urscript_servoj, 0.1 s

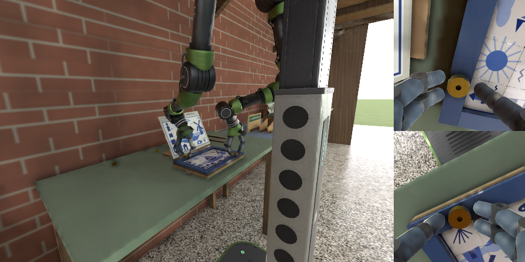R joints -43 -22 95 -17 -109 -26, 210 -140 52, -1 0 -100, 35 94 0, 33, tips 0 -26 145, 12 25 146, -12 24 146. L joints -24 11 62 21 -107 33, 402 41 52, 0 1 -100, -99 -15 -1, 33, tips 0 26 145, 12 -25 146, -12 -25 147. Torso joints 832. Base. Camera -235 656 358, 65 -73 -21, -75 -66 -3
servoj([-0.7591, -0.3765, 1.6509, -0.2976, -1.9079, -0.4608]) # right
rq_move(188) # right
set_thumb([0.000, -0.026, 0.145]) # right
set_index([0.012, 0.025, 0.146]) # right
set_middle([-0.012, 0.024, 0.146]) # right
servoj([-0.4138, 0.1934, 1.0777, 0.3613, -1.8635, 0.5688]) # left
rq_move(188) # left
set_thumb([0.000, 0.026, 0.145]) # left
set_index([0.012, -0.025, 0.146]) # left
set_middle([-0.012, -0.025, 0.147]) # left
set_torso([0.832])
set_base([0.000, 0.000, 0.0000])

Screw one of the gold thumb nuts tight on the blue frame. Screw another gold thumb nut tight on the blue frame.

servoj([-0.9110, -0.4376, 1.6920, -0.5192, -1.7277, -0.8352]) # right
set_thumb([0.000, -0.026, 0.146]) # right
servoj([-0.3448, 0.1018, 1.1967, 0.6045, -1.6545, 1.0197]) # left
rq_move(189) # left
set_middle([-0.012, -0.024, 0.147]) # left
set_base([0.000, 0.000, 0.0001])
